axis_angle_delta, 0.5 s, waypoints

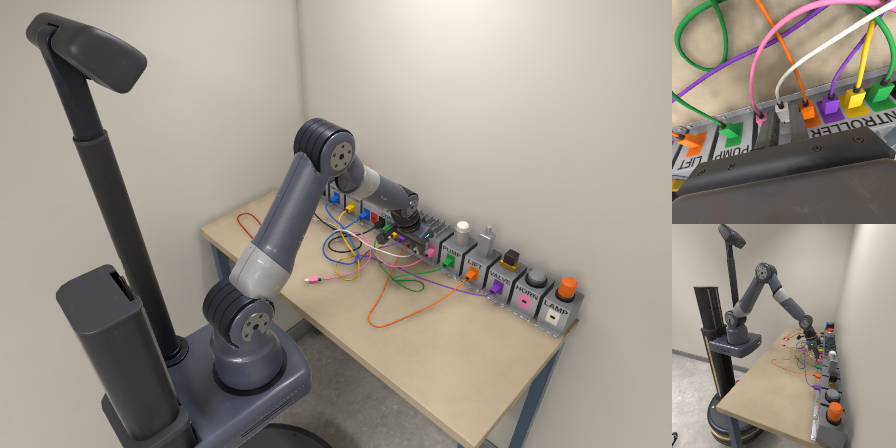R 633 13 53, 41 2 -91, -5 100 0, 17. Base. Camera -222 -645 939, 52 61 -60, 75 -66 -3

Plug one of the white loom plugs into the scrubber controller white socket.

position: 1.6 0.1 0.0; rotation: 0.24 -0.94 0.23 0.6; gripper: 0.0
base: 0.0 0.0 0.0
